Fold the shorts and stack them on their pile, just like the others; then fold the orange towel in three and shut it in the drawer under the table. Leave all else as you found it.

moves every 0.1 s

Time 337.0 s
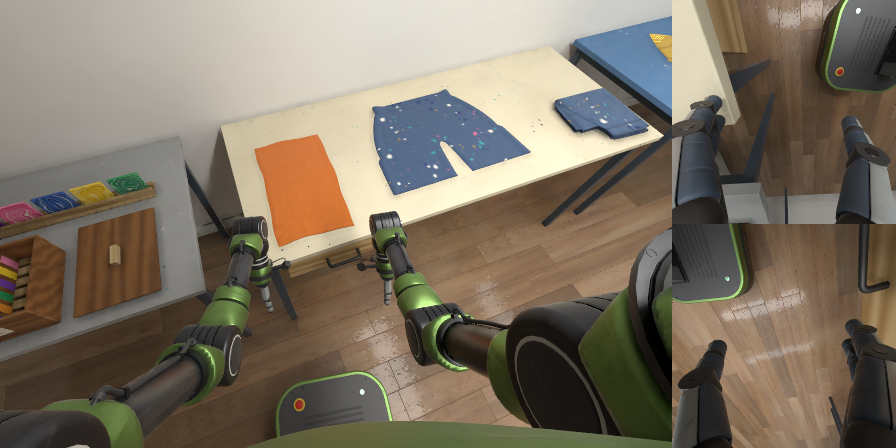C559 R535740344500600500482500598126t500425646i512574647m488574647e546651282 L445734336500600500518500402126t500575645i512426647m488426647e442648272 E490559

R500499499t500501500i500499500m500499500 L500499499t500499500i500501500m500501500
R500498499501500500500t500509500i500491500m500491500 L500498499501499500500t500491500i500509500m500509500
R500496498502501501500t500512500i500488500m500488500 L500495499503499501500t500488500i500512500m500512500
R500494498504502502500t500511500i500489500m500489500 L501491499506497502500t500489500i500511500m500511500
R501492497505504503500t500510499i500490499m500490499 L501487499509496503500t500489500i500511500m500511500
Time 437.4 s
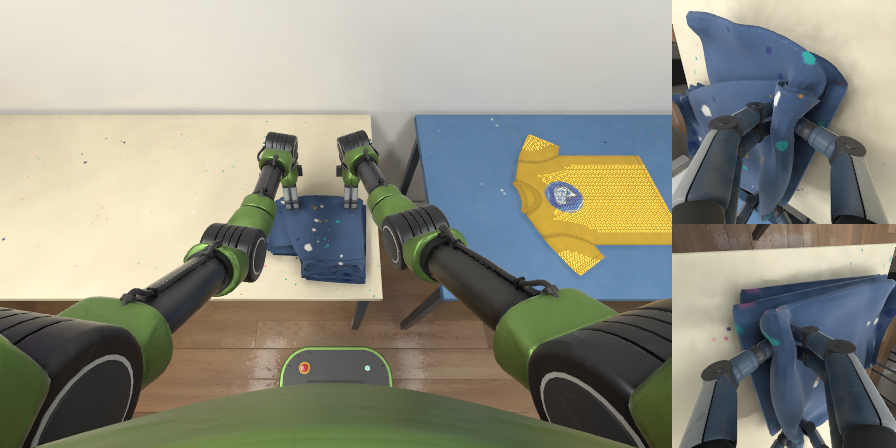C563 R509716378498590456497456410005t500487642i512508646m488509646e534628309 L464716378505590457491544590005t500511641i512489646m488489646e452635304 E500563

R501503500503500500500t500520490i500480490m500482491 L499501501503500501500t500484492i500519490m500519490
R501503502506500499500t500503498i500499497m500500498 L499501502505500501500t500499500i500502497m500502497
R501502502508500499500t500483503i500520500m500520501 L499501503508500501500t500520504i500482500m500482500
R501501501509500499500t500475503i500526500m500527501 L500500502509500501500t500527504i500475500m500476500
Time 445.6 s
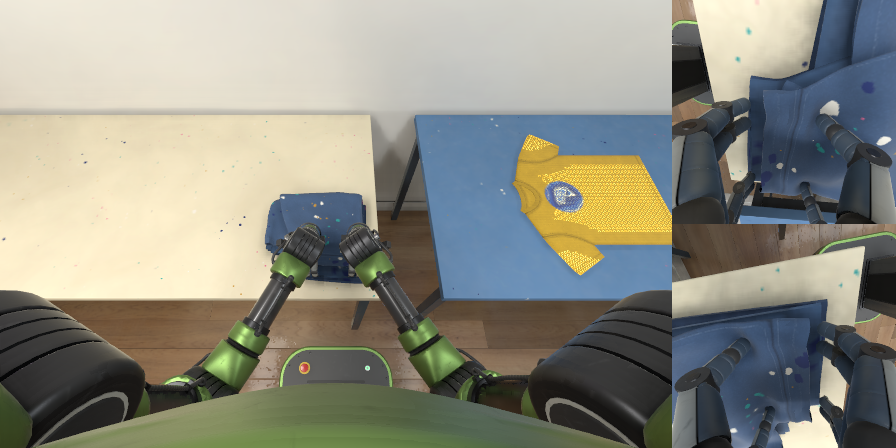C563 R513717334499600497493497400074t500453646i512544647m488544647e556654244 L481717333501600497500503600071t500544646i512456647m488456647e440654241 E500563

R500502495501500500500t500505500 L500502495501500501500
R500502496502500500500t500505500 L500502496502500500500
L500502497t500497500
R500501498501500499500 L500502497501500500500
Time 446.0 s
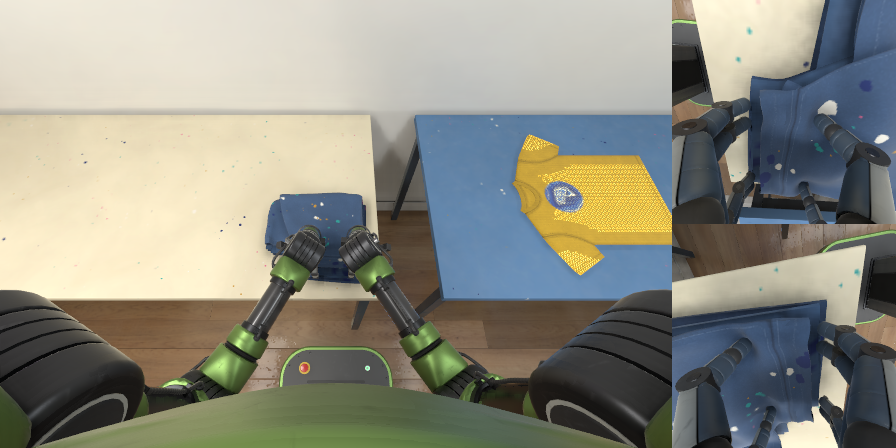C563 R513717333499600499493499400072t500455646i512544647m488544647e557654242 L481717333500600499500501600070t500542646i512456647m488456647e440654240 E500563

R500501498t500504500 L500502498501500500500t500498500
R500501498501500500500 Lt500499500
hold
R500501498500500500500 Lt500499500
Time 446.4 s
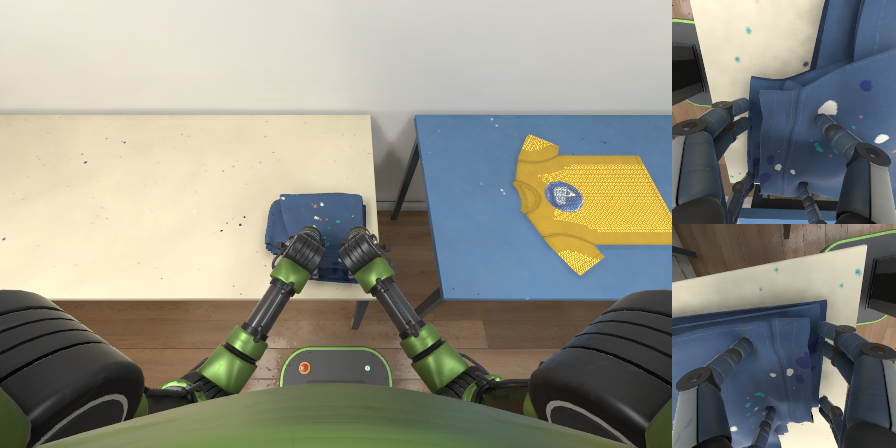C563 R513718333500600501493501400071t500456646i512544647m488544647e558654242 L481718333500600501500499600070t500543645i512456647m488456647e439654239 E500563

Lt500501500
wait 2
R501498498t500506500i500492500m500495500 L500498498t500495500i500505500m500505500
R501495498t500505500i500490500 L500495498
R500491497t500505500i500495500m500495500 L500491497i500505500m500505500
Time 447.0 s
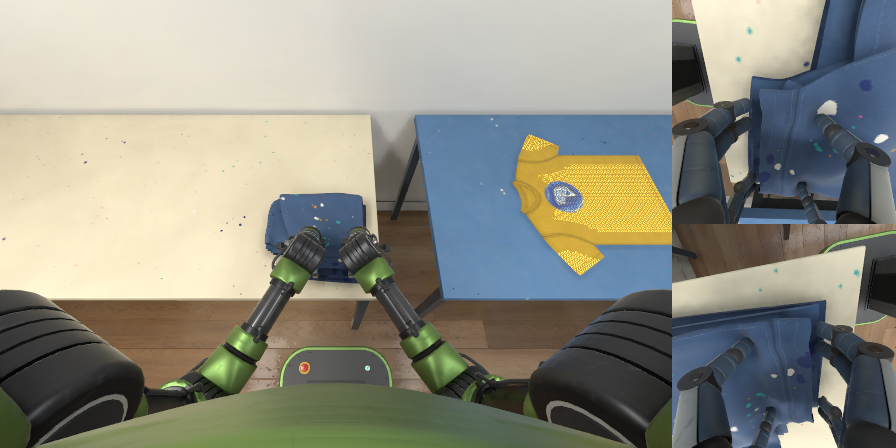C563 R513717333500600500493500400065t500458646i512539647m488541647e558654242 L481717332500600500500500600065t500541645i512459647m488459647e439654239 E500563

R500486497t500505500i500496500m500495500 L500487497t500495500i500505500m500505500
R500483497t500505500m500495500 L500483497t500496500i500505500m500505500
R500480498t500511498i500490498m500491499 L500481498i500502500m500502500
R500481499t500522494i500481496m500483497 L500480499t500489498i500508499m500508499
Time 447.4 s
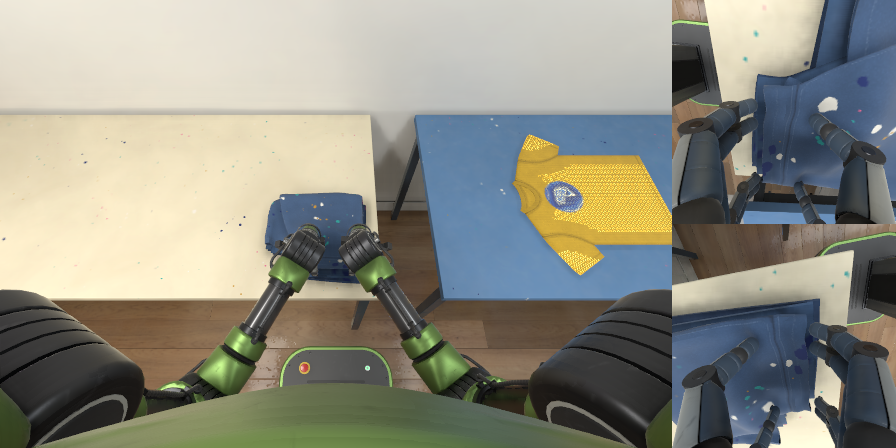C563 R513712332500600500493500400053t500465645i512534647m488535647e558654241 L481712332500600500500500600056t500536645i512464647m488464647e439654239 E500563

R500482500t500499500i500501500m500499500 L500481500t500496500i500503500m500503500
R501483505t500493502i500506501m500504501 L498483504500499500500t500501500i500501500m500501500
R503483510 L497484510t500505501
R506484519t500495501 L495484519
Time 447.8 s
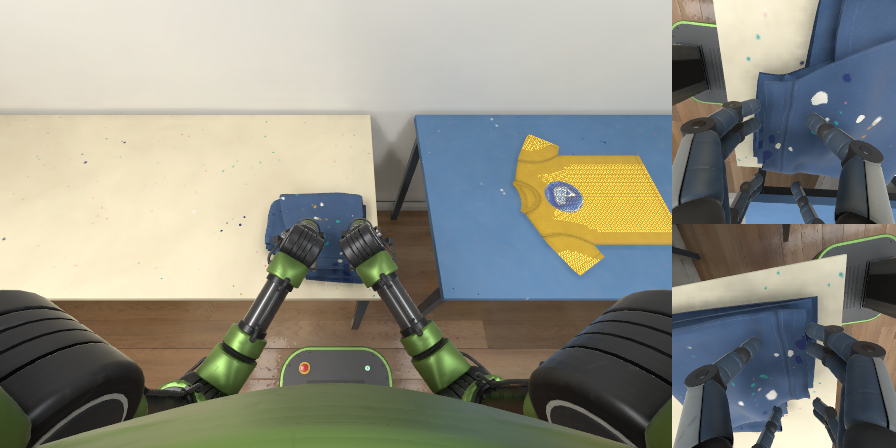C563 R513707333500600500493500400048t500467645i512532646m488532646e557654242 L481707333501600500499500600049t500533645i512467646m488467646e439654240 E500563

R508485526 L495484527500499500500
R509487533 L494486533
R510487537 L493488537500498501500
R510490539 L493490538
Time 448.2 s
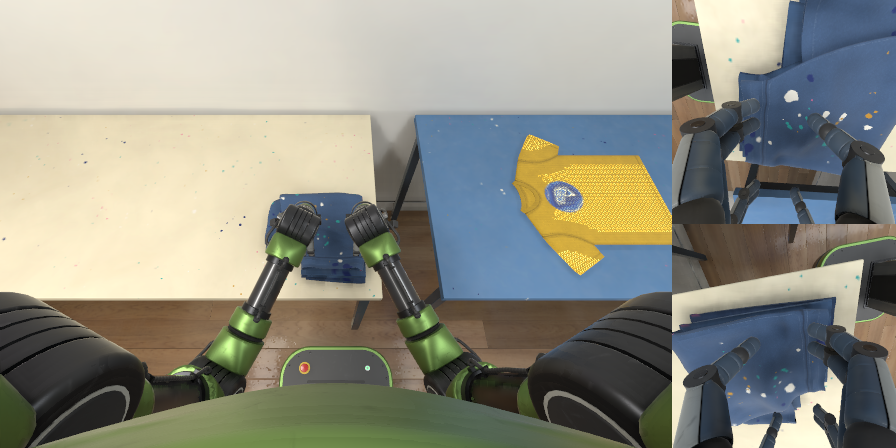C563 R516702344500600500493500400052t500464646i512534646m488534647e553654249 L478702344500600500498500600052t500535645i512466646m488466646e444654247 E500563

R509492538 L493492538500498500500
R508495536 L494495536
R507497534 L495497535501498500500
R506499532 L496498534
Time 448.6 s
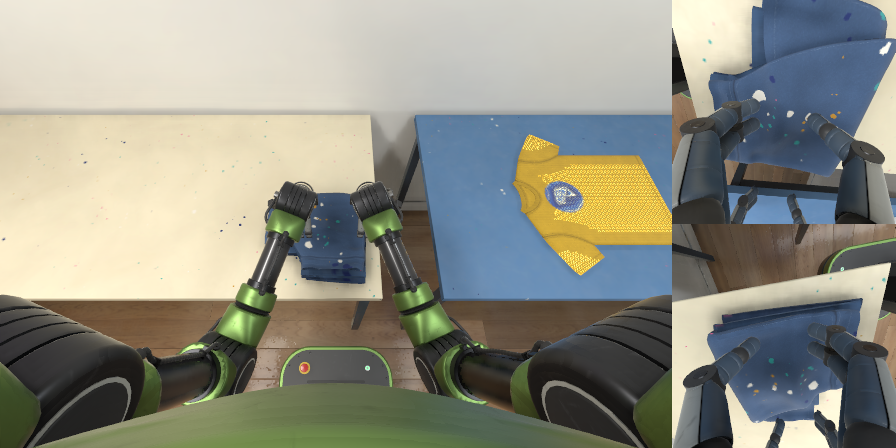C563 R519700356500600500493500400052t500464646i512534646m488534647e549654259 L476700356501600499496501600052t500535645i512466646m488466646e447654258 E500563

R506499532 L496499533
R506499533 L496500533500499500500
R506500533 L497500534
R505501533 L497501535
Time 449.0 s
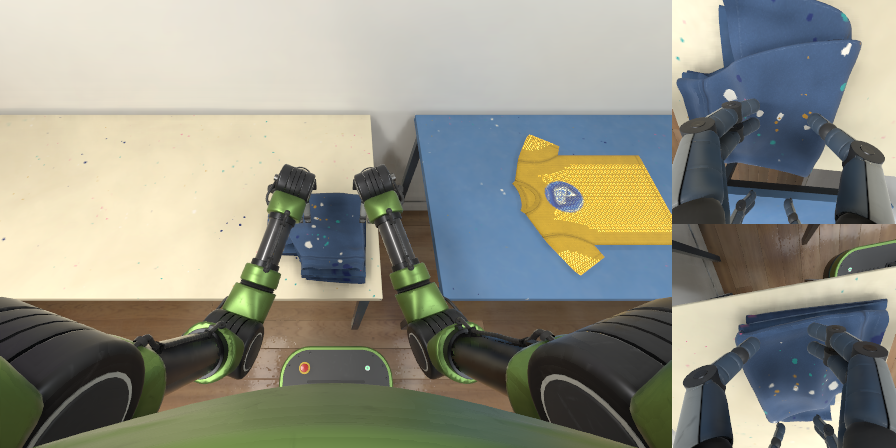C563 R521700366500600500493500400052t500464646i512534646m488534647e547652268 L475700366500600500495500600052t500535645i512466646m488466646e450652268 E500563

R505501534 L497501535501499500500
R504502534 L497502535
R504502534 L497502535
R503503530 L498502532
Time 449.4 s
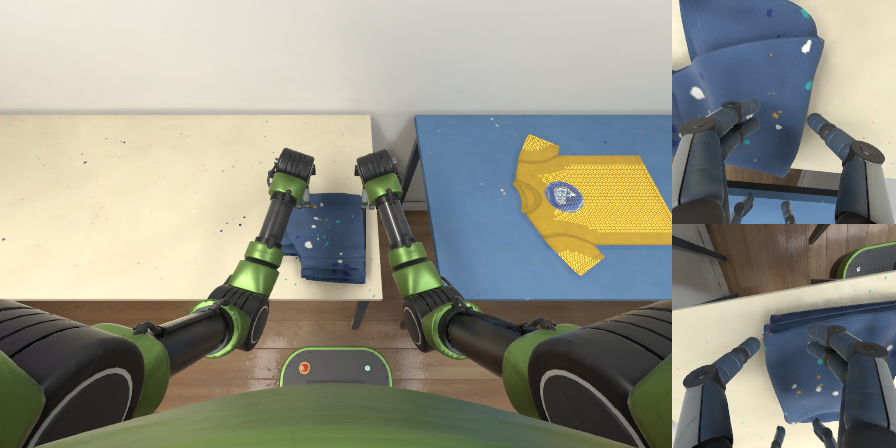C563 R522701379500600499493500400052t500464646i512534646m488534647e545648279 L474701380500600500494500600052t500535645i512466646m488466646e452648279 E500563

R503502526 L499502528500499500500
R502502520 L499502521
R502501515 L499501516
hold
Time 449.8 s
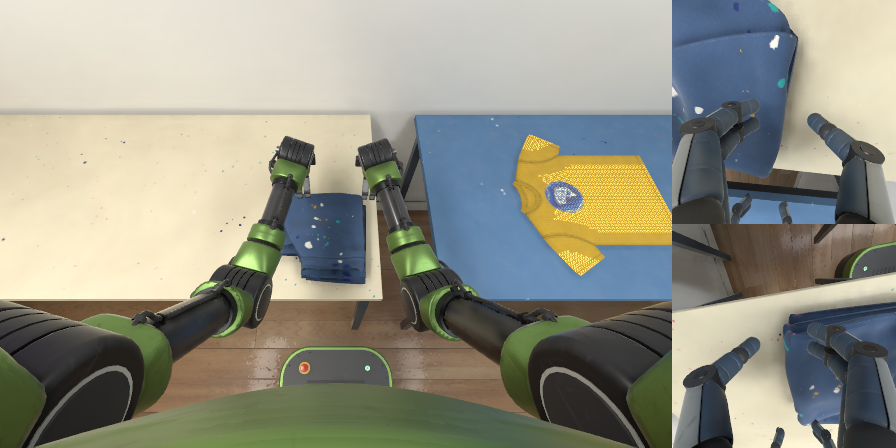C563 R523702387500600500493500400052t500464646i512534646m488534647e544645286 L473702388500600499493501600052t500535645i512466646m488466646e454645287 E500563

L500500503501500500500
R500499500
hold
hold
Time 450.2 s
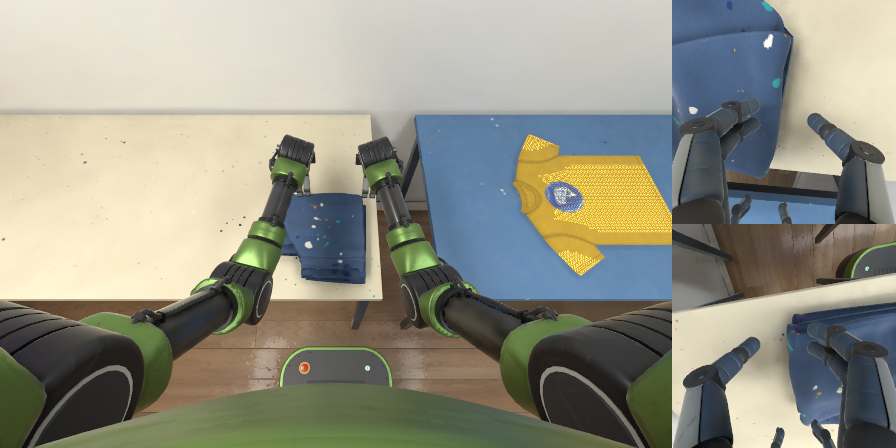C563 R523702388500600500493500400052t500464646i512534646m488534647e544645287 L473702389500600500493500600052t500535645i512466646m488466646e454644288 E500563

L498498498500498499500t500504500i500496500m500496500
L496498496499495498500t500509500i500491500m500491500
L492497494499492497500
L490497491499489496500
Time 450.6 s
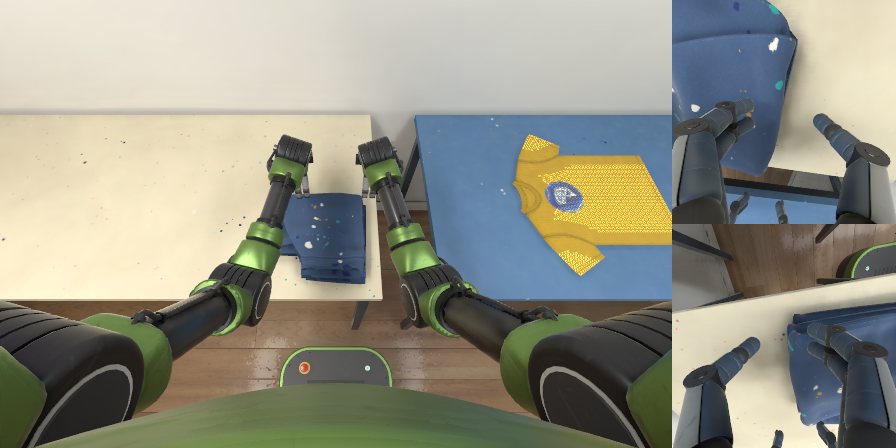C563 R523702388500600500493500400052t500464646i512534646m488534647e544645287 L472702388503600499487501599067t500543646i512458647m488458646e453645287 E500563

L487496488498485495500
L485496486498482494500
L484496485498480493500
L484496484498480492500
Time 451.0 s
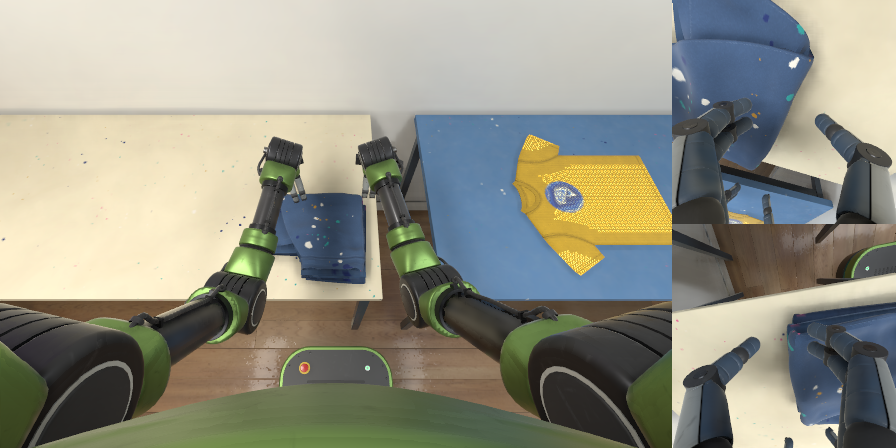C563 R523702388500600500493500400052t500464646i512534646m488534647e544645287 L467700384510599499467505594070t500544645i512457646m488457646e451646284 E500563

L485497483498480492500
L486497483497480493500
L488499482497480493500
L489499483497480493500
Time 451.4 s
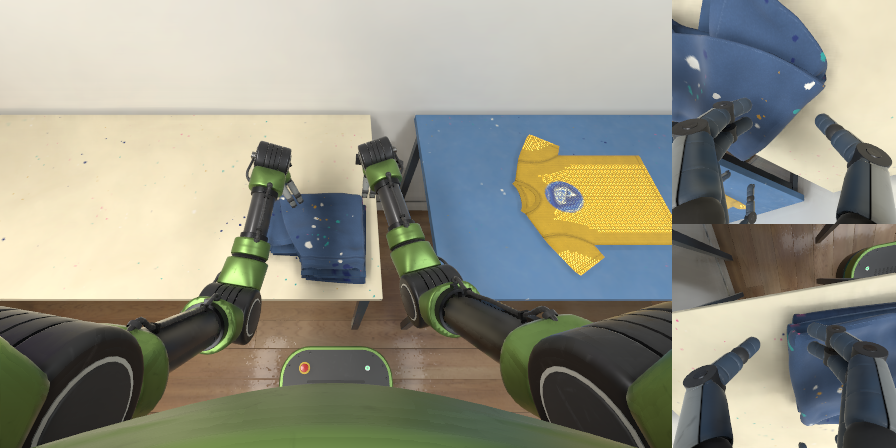C563 R523702388500600500493500400052t500464646i512534646m488534647e544645287 L463700379520598500447511584070t500544645i512457646m488457646e449648279 E500563

L490499482496480492500
L491499482496481492500
L493499482495481492500
L495500482494481492500
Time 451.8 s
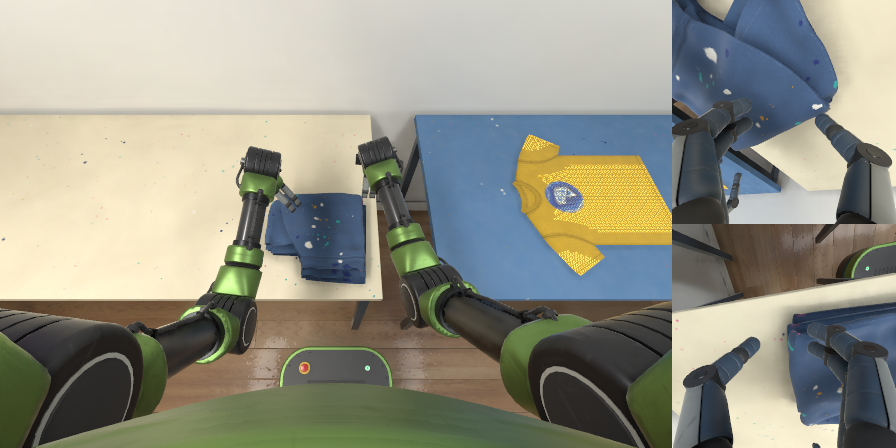C563 R523702388500600500493500400052t500464646i512534646m488534647e544645287 L460700373529596500430521569070t500544645i512457646m488457646e447650275 E500563

L497500482493482492500
L498501481493482492500
L498502480492483492500
L498503480492483491500
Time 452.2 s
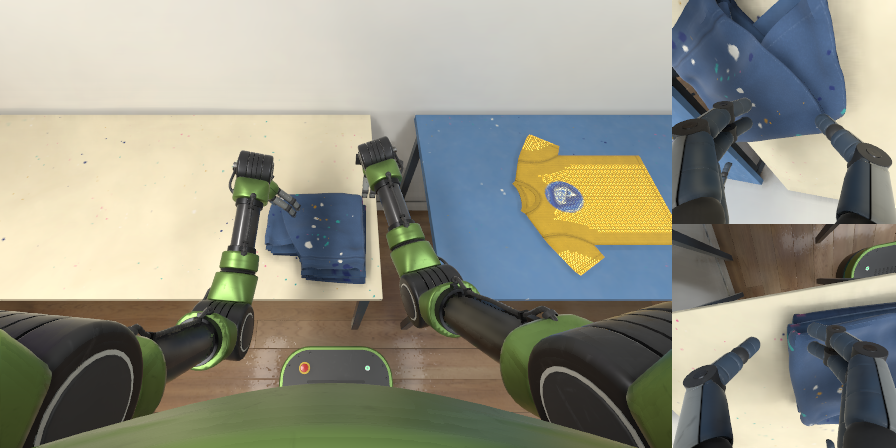C563 R523702388500600500493500400052t500464646i512534646m488534647e544645287 L460700367538592500420533550070t500544645i512457646m488457646e446651272 E500563

L498503480491483491500
L498504480491483491500
L498505479490484491500
L499506479490484490500
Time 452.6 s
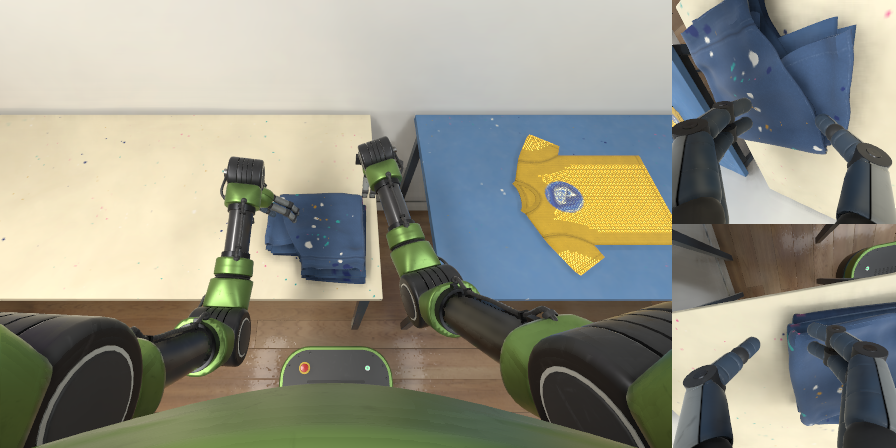C563 R523702389500600500493500400052t500464646i512534646m488534647e544645287 L459702360548588499417546530070t500544645i512457646m488457646e445652269 E500563

L499506478490484490500
L499507478490484490500
L499507480491486492500
L499506483493488493500
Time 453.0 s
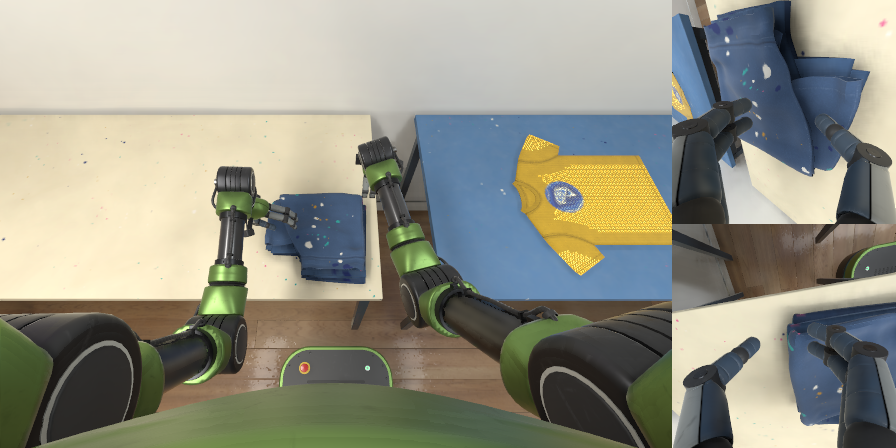C563 R523702389500600500493500400052t500464646i512534646m488534647e544645287 L459704353558582499419558509070t500544645i512457646m488457646e443652266 E500563

L500505486494491494500
L499503489496493496500
L500502493
L500500497499498499500
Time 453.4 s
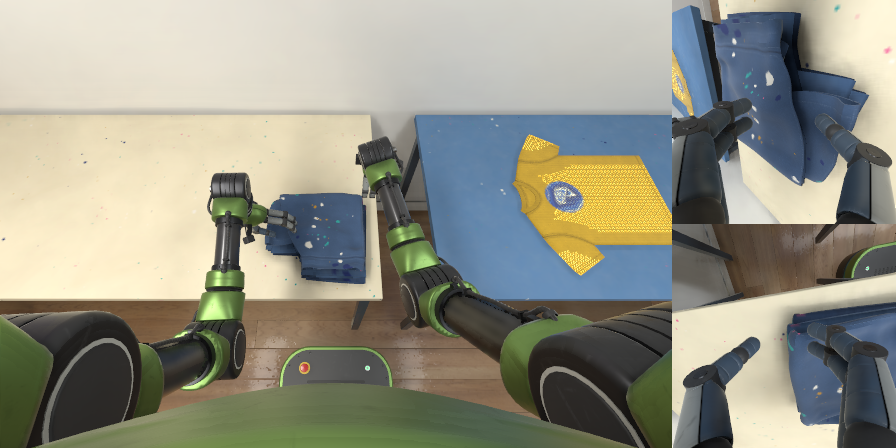C563 R523702389500600500493500400052t500464646i512534646m488534647e544645287 L459705350561579500421561500070t500544645i512457646m488457646e443653264 E500563

hold
hold
hold
R500500499t500497500i500504500m500504500 L500498500501502501500t500496500i500504500m500504500
R499500498 L501497502502504502500
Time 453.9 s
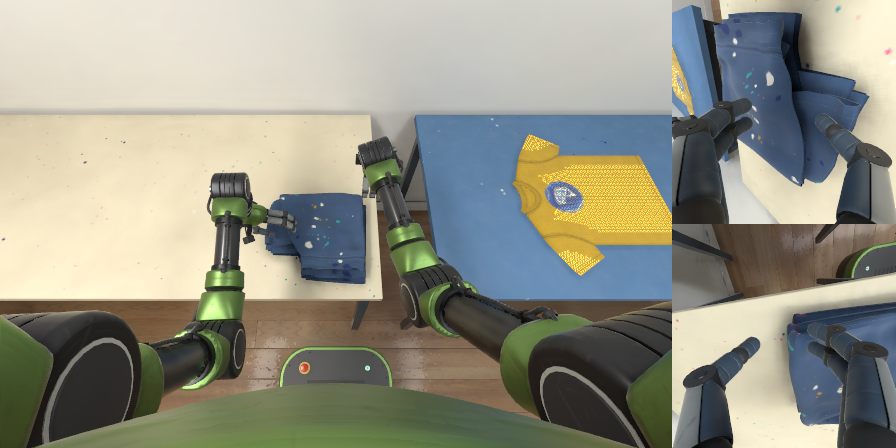C563 R523702389500600500493500400053t500464646i512534646m488534647e544645287 L459705350562579500421562500069t500543645i512457646m488457646e443653264 E500563

R497500498 L501495504504507504500t500485498i500512499m500512499
R496501497499500500500 L501493506506509506500t500496500i500503500m500503500
R495501497 L501492508508512508500t500486498i500511499m500511499
R495501496498500500500 L502491510509514509500t500505501i500497501m500497501
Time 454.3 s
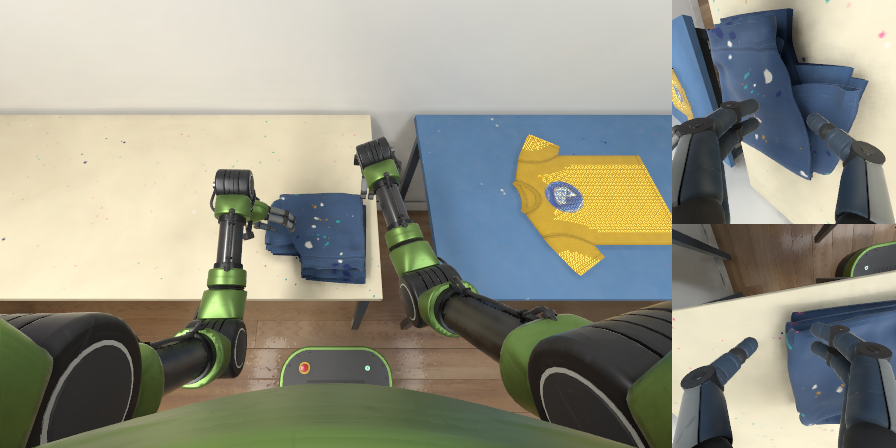C563 R522703388500600499493499400059t500462646i512537646m488537647e543645287 L459704352557582499418556512051t500534645i512465646m488465646e443653264 E500563

R494501496 L502492511510516509500
R494501496498499500500 L502492512510516510500
R493501496 L502493512510516510500
R493501496498499501500 L503493512510517510500
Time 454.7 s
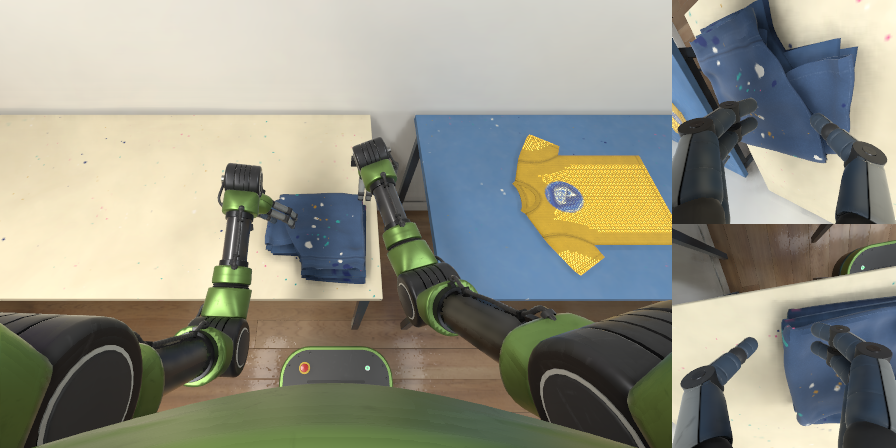C563 R520703387500600497494497400059t500462646i512537646m488537647e543644287 L459701357547588499417544533059t500538646i512463647m488463647e444652265 E500563

R493501496 L502495512509517510500
R494501497 L502496512509517509500
R494501497499500500500 L502497512508517509500
R494502497498500500500 L503497513508517508500
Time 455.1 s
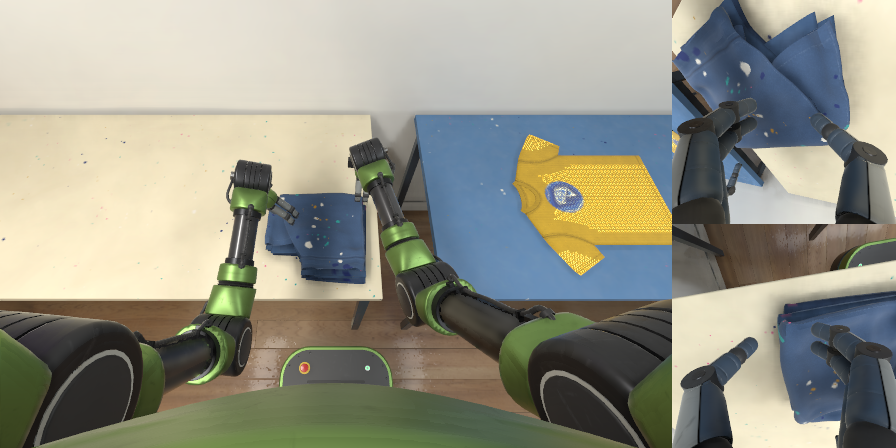C563 R518704386500600496494496400059t500462646i512537646m488537647e542644288 L460700361537593499421531553059t500539646i512462647m488462647e445652266 E500563

R493502496 L503498513507518508500
R493502496498499500500 L502499514505518507500
R493501496 L503500514504518507500
R494501496499499500500 L503500514503518507500
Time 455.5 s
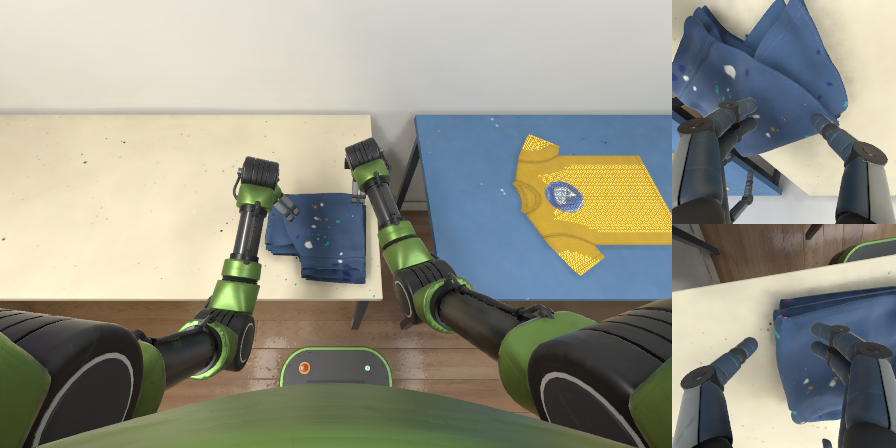C563 R515705385500600493495493400059t500462646i512537646m488537647e541644289 L460700366528596499432521571059t500539646i512462647m488462647e446652269 E500563

R494501496499499500500 L504502514502519507500
R494501496498500500500 L504502514501519506500
R493501496498500500500 L504504514500519506500
R493501496498500500500 L504504515500519506500
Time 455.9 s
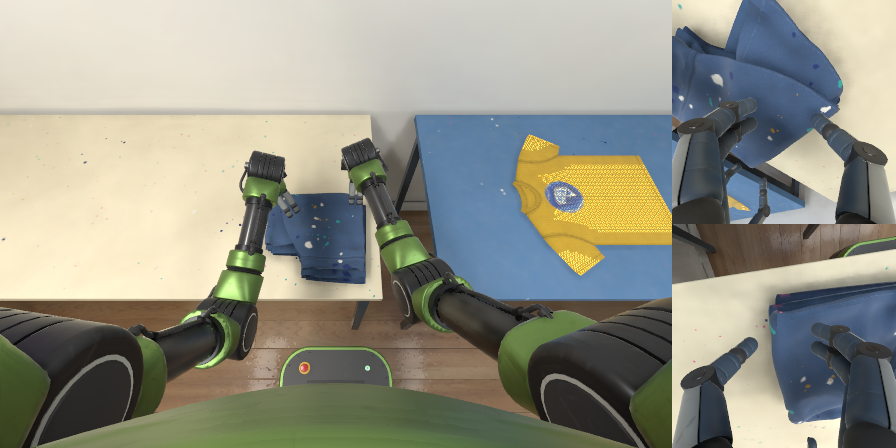C563 R513705384500600492496492400059t500462646i512537646m488537647e540643289 L461701371520598494448515584059t500539646i512462647m488462647e447650273 E500563

R493501496 L504505515500519506500
R494501497499499500500 L505506515500519506500
R494501497499499500500 L506507515499520506500
R494501496498499501500 L506507515499519506500
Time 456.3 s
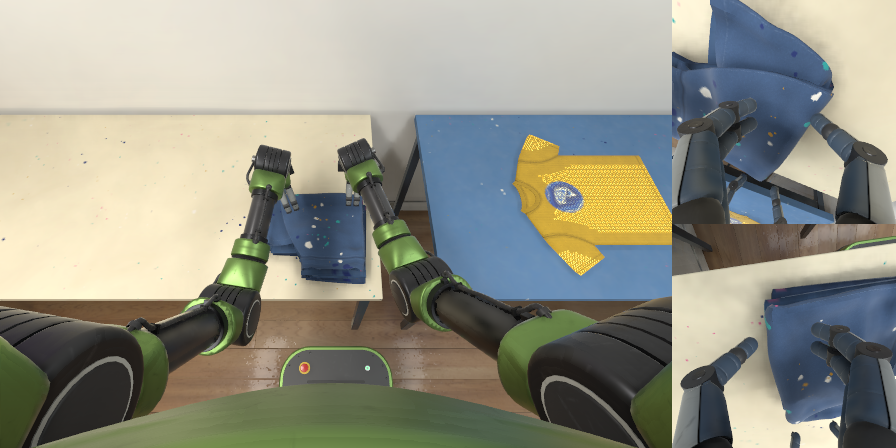C563 R511706383500600490496490401059t500462646i512537646m488537647e539643289 L462703375512599491465513593059t500539646i512462647m488462647e449648279 E500563

R494501496 L505507514499517505500
R495501497 L504507512500515504500
R496501497499500500500 L503505509500512503500
L503504506501508502500
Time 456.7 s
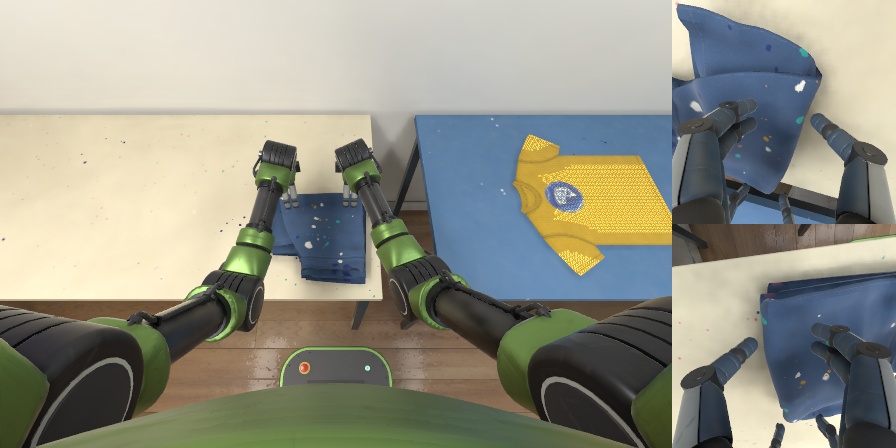C563 R509707382499599488497488401059t500462646i512537646m488537647e538642290 L464706381503599488485513598059t500539646i512462647m488462647e450646285 E500563

R499500498 L502502503501505501500
hold
R500499499
R500499499
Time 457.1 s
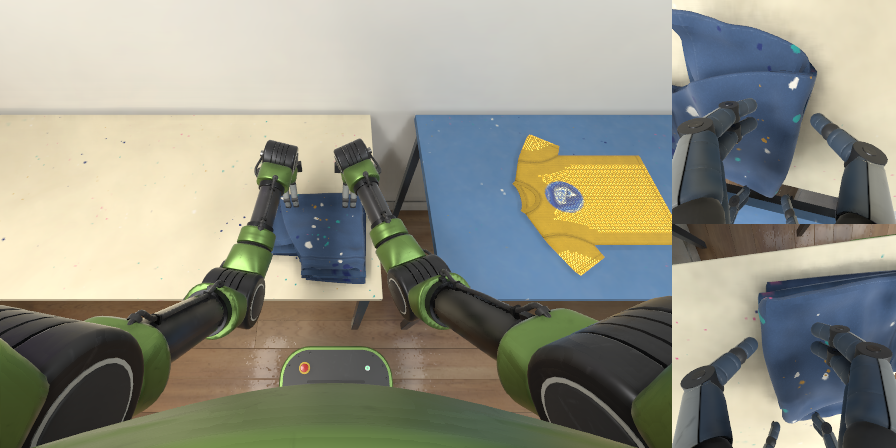C563 R508707382499599488497488401059t500462646i512537646m488537647e538642290 L464707382502599488490512599059t500539646i512462647m488462647e450646285 E500563

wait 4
L500499498
hold
hold
hold
R500501499 L500500499
R500503499 L500503499
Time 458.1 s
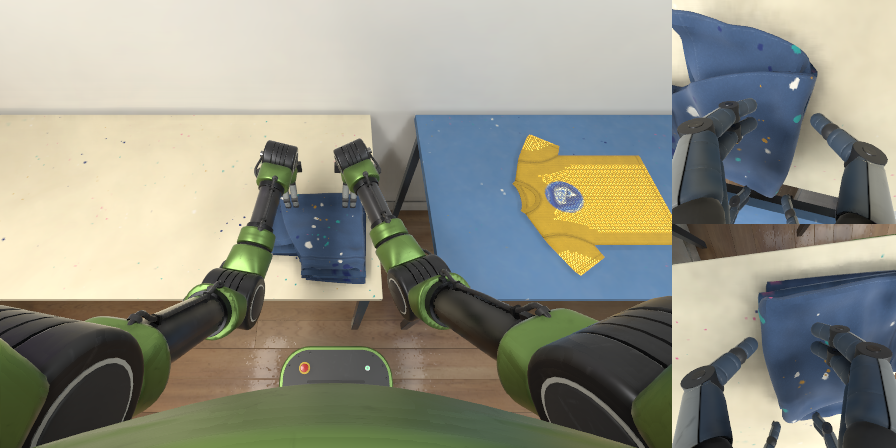C563 R508707382499599488497488401059t500462646i512537646m488537647e538642290 L464707382502599488490512599059t500539646i512462647m488462647e450646285 E500563

R500506500 L500506500
R500509500 L500509500
R501512500 L500511500
R501514500 L500514500
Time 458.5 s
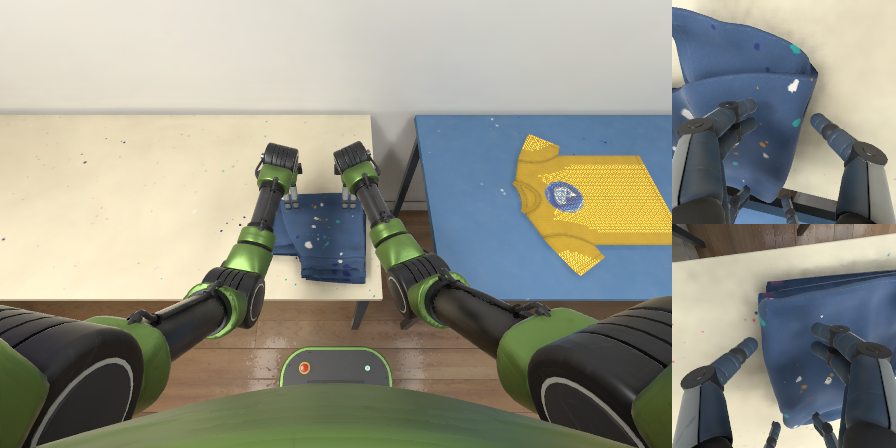C563 R508709382500599488497488401059t500462646i512537646m488537647e538642291 L464709382502599488490512599059t500539646i512462647m488462647e450646286 E500563

R501515500 L500516500
R500515500 L501516500
R500514500 L501514500
R500512500 L501512500
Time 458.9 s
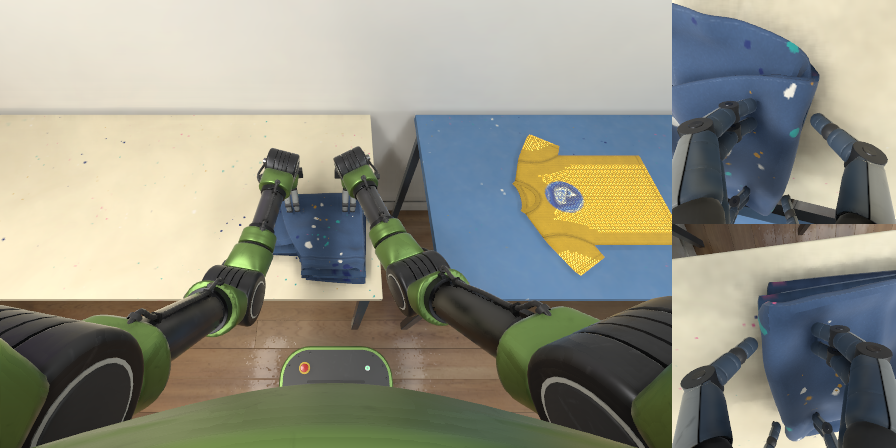C563 R508715383499599488497488401059t500462646i512537646m488537647e537641292 L464715382502599488490512599059t500539646i512462647m488462647e451645287 E500563

R500510500 L500509499
R500507500 L500507499
hold
hold
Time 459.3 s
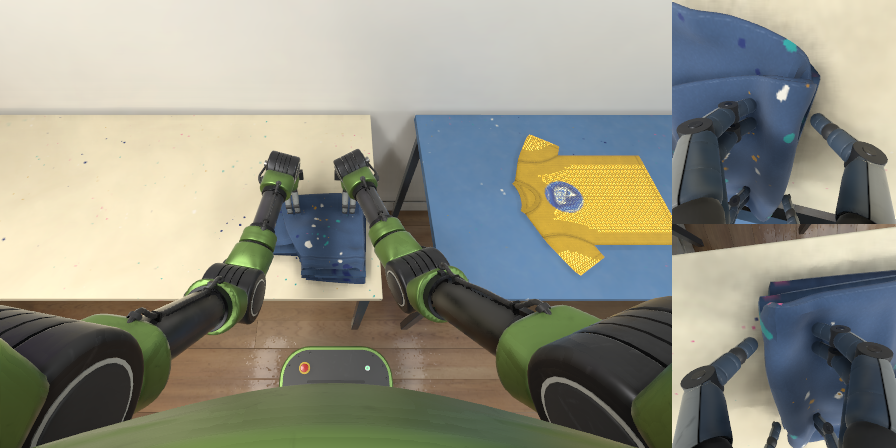C563 R508718383499599488497488401060t500462646i512538646m488539647e537640294 L464717383502599488490512599060t500539646i512462647m488462647e451645288 E500563

Rm500499500
Ri500499501
hold
Rm500498500 Li500501500m500501500
R500502497500500500500t500505500i500495500m500495500 L500502497500500500500t500495500i500505500m500505500
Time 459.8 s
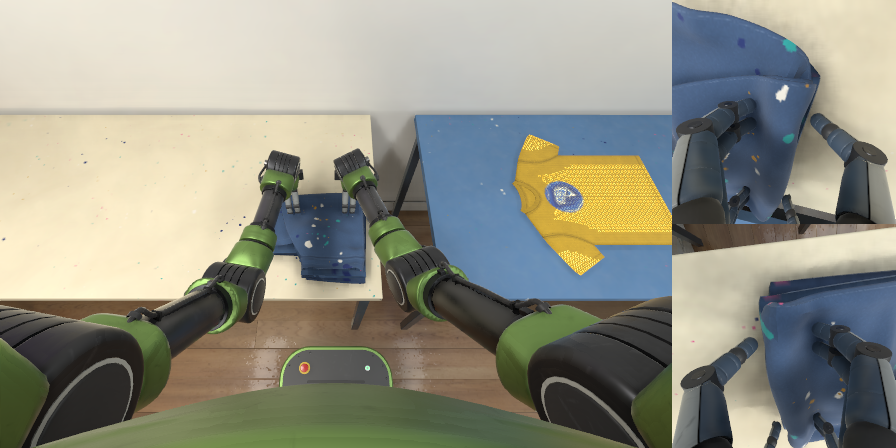C563 R508718384499599487497487401060t500462646i512538647m488539646e537640294 L464717383502599488490512599060t500539646i512462647m488462647e451644288 E500563

R500503495499500500500 L500502496498500500500
R500503494498500500500t500505500i500495500m500495500 L500502495t500495500i500505500m500505500
R500502494498500500500t500505500i500495500m500495500 L500502495497500500500t500495500i500505500m500505500
R500502495498500500500t500505500i500495500m500495500 L501502495t500495500i500505500m500505500
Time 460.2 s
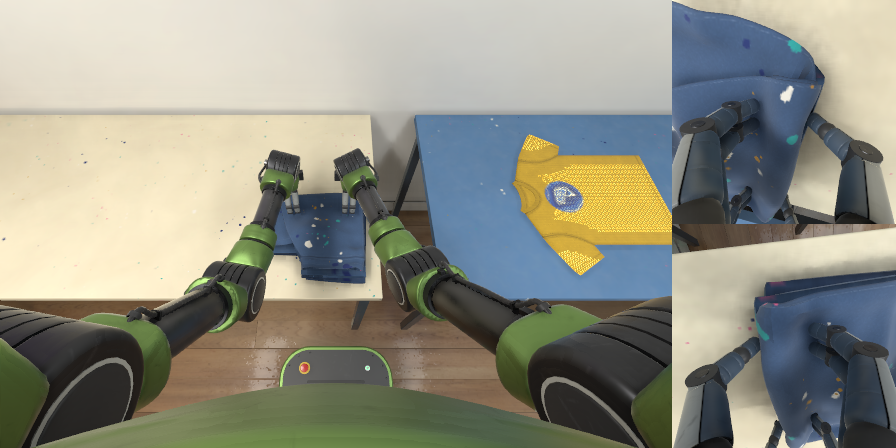C563 R508718382499599485497485401050t500467646i512534646m488535646e537640294 L464718382502599485490515598050t500533646i512466646m488466646e451644289 E500563

R500502495498500500500t500505500i500495500m500495500 L501502495498500500500t500495500i500505500m500505500
R500502495497500500500t500505500 L501502494498500500500t500495500i500505500m500505500
R500502494497500500500t500505500i500495501m500496501 L500502494497500500500t500494500i500505500m500505500
R500502494497500500500t500506500m500496501 L500502495497500500500i500504500m500504500
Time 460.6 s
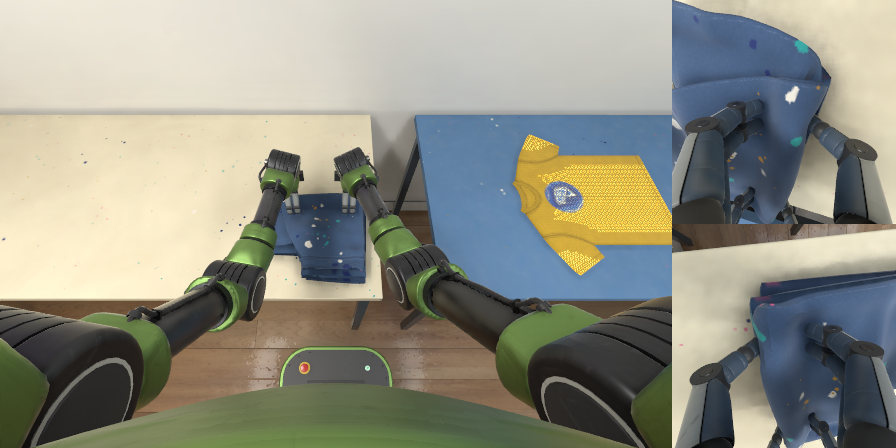C563 R508718381499598482497482402042t500471646i512530646m488531646e537640295 L465718380502598482490518598039t500527646i512471646m488471646e451644289 E500563

R500503493496500500500t500501499i500495500m500496500 L500502495496500500500t500494500i500504501m500504501
R500503493495500500500i500494500m500495500 L500502494496500499500t500494500i500504501m500504501
R500503492494500500500i500494500m500494500 L501502494495500499500i500505500m500504500
R500503492495500500500t500501500i500494500 L501502494496500499500t500494500i500506500m500505500
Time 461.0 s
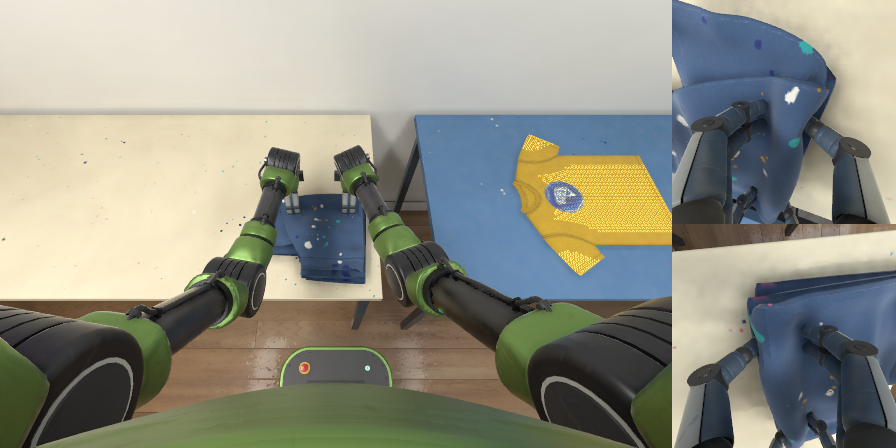C563 R508717380499598478497478403041t500469645i512526647m488527647e536639296 L465718379503597478490523597030t500522646i512475647m488475647e451643291 E500563

R500503492496500500500t500500501i500494499m500494500 L500502494497500500500t500494500i500506500m500506500
R500503492i500493499m500494499 L500501493498499500500t500494500
R500503491m500494500 L500501493t500496500i500506500m500506500
Rt500501500i500494500m500494500 L501501493t500499499i500506499m500506499
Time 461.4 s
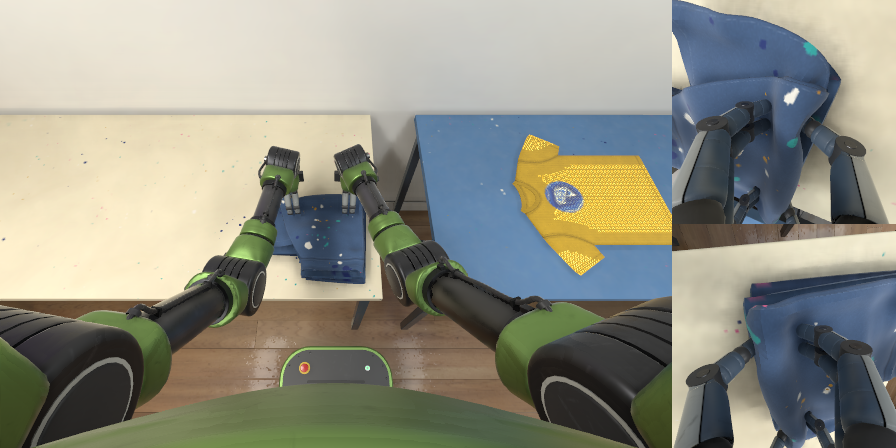C563 R508717379499597476497476403039t500466646i512521647m488522647e536639296 L465717378503597475490525596023t500519647i512479647m488478647e451643291 E500563

R500504492i500494500m500494500 Li500507500m500506500
Rt500502499m500493499 Lm500506500
Rt500501499i500493499m500493499 Li500506499m500506499
Rt500501499i500493499m500493499 Lt500498499i500508499m500507499
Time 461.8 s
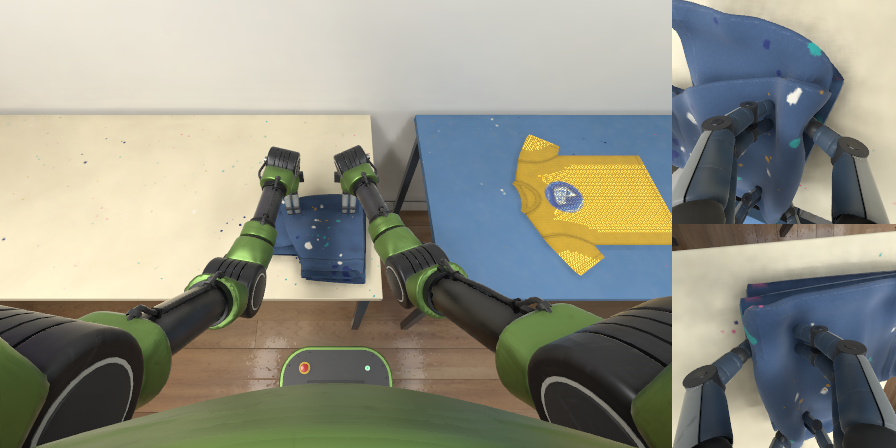C563 R508717378499597476497476403038t500463646i512517647m488518647e537639295 L465717377503597475489525596022t500521646i512482648m488482648e451643290 E500563

Rt500501500 L500503497i500508499m500507499
Rt500501500i500494499m500494499 Li500504499
Rt500501500i500494499m500494499 Lt500492497i500507497m500506497
Rt500501500i500494499m500494499 Lt500480492i500516493m500515494
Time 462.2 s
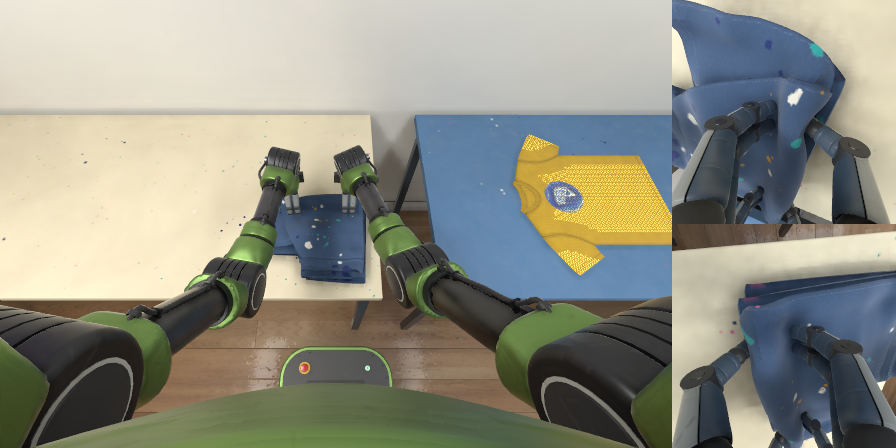C563 R508717378499597475497475403036t500461645i512514647m488515647e537639296 L465717377503597475489525596020t500521646i512484647m488484647e451643291 E500563

Rt500501500i500494499m500494499 Lt500470485i500524489m500523489
Rt500501500i500494499 Lt500471485i500524489m500523489
Ri500498499m500494499 Lt500475487i500523489
Rt500501500
Rt500501500m500494499
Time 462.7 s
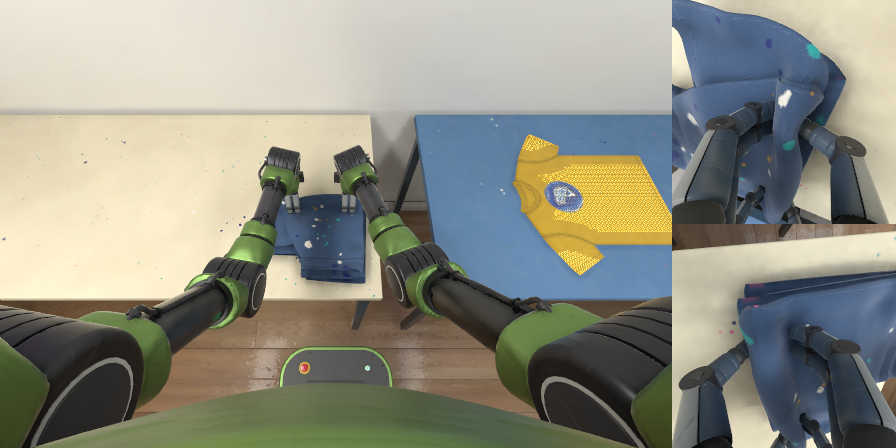C563 R508717378499597475497475403035t500460645i512513647m488513647e537639296 L465717378503597475489526596009t500513642i512487646m488487646e451643291 E500563

Rt500512498i500490496m500491496
Rt500524494i500481492m500482491
R501503497502500500500t500534490i500475488m500475487
R501503495504500500500t500531490i500479490
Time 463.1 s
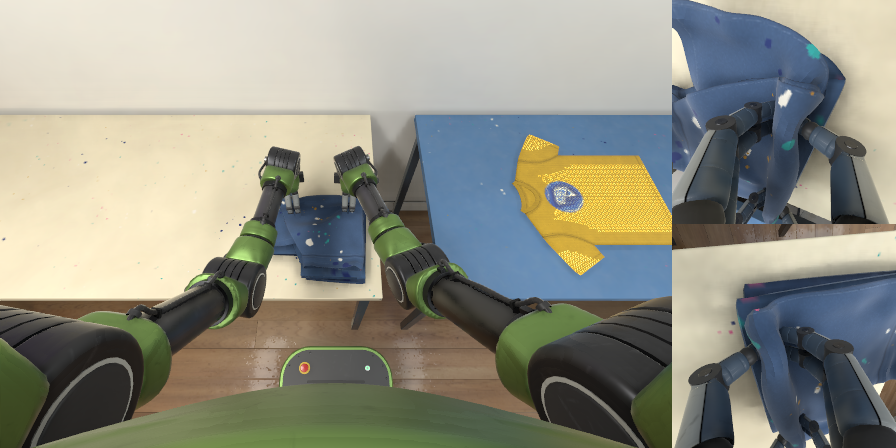C563 R508717378499597476497476403007t500479641i512502643m488503643e537640295 L465717377503597475489526596009t500513642i512487646m488487646e451643291 E500563

R501501497507500500500t500521492i500480491m500480491
R501502498506500499500t500519493
R501502499504500499500i500480491m500480491
Rt500521492i500480490
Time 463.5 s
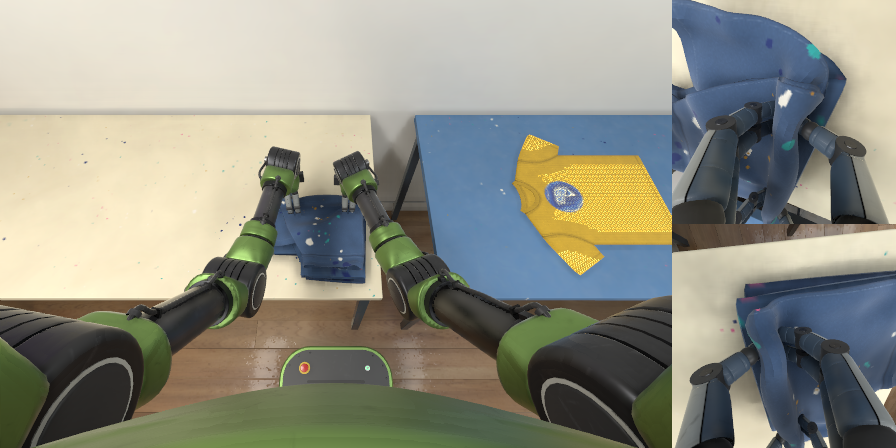C563 R508717378500598482497482402006t500478642i512501644m488501644e538642291 L465717378503597475489525596009t500513642i512487646m488487646e451643291 E500563

Ri500480490m500480490
Rt500522491i500480489
Rm500480489
Rt500523491i500480489
R501504500499500500500m500480489
hold
R501504500498500500500i500479489m500479489
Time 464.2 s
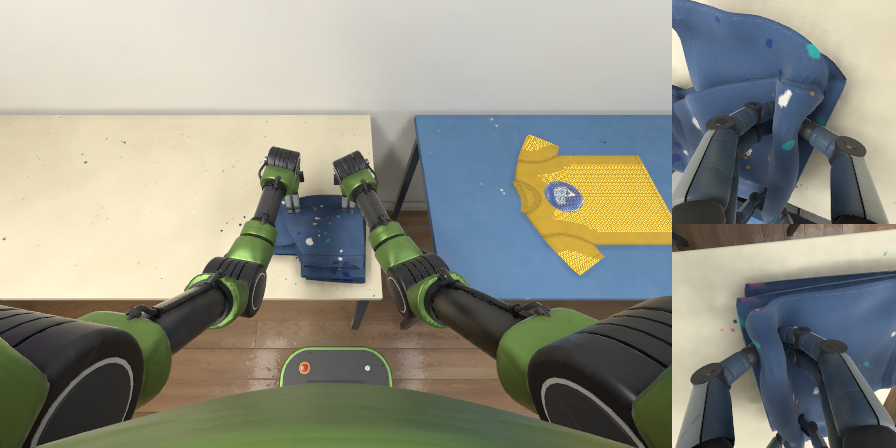C563 R508717378500598481497481402006t500477642i512500644m488501644e537642292 L465717378503597475489525596009t500513642i512487646m488487646e451643291 E500563

R501504500498500500500
R501504500497500500500
R501504500497500500500t500524490i500479488
R501505500497500500500m500479488
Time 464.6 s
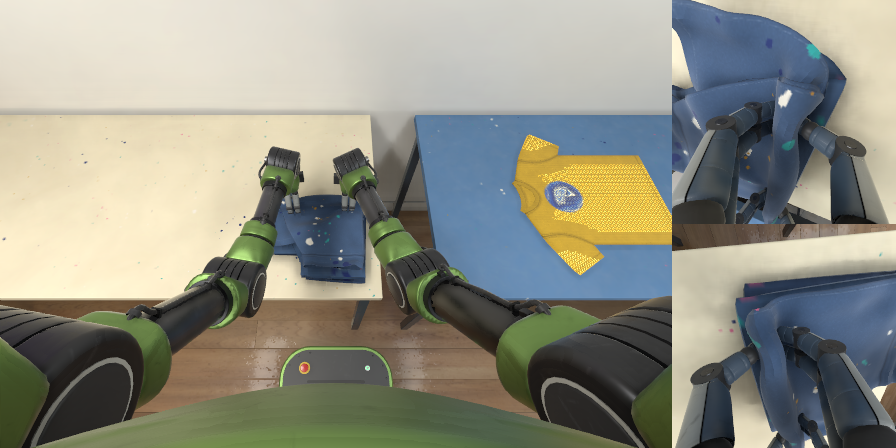C563 R508717378500598478497478402006t500477643i512500645m488500645e537641293 L465717378503597475489525596009t500513642i512487646m488487646e451643291 E500563

R501505500497500500500
hold
hold
hold
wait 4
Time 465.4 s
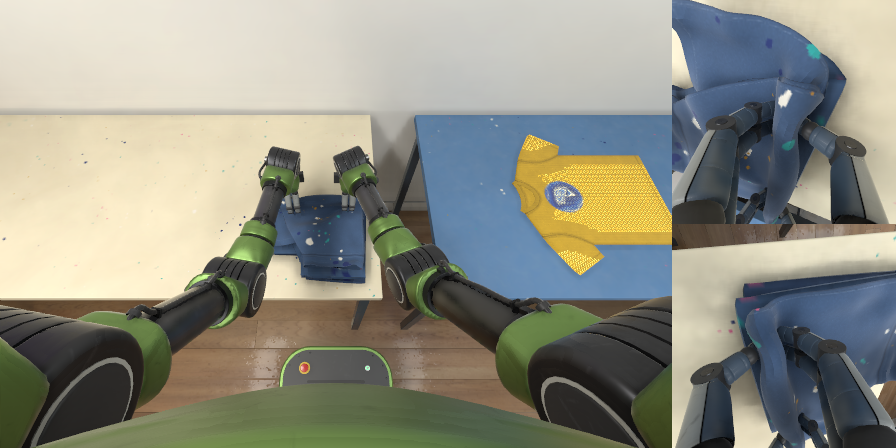C563 R508717378500597476497476403006t500477643i512500645m488500645e537640295 L465717378503597475489525596009t500513642i512487646m488487646e451643291 E500563

R501502499 L499501498
R501496499e501491500 L499494498e500491500
R501486499e501482500 L499485498e500482500
R501477499e500474500 L499476499e500474500
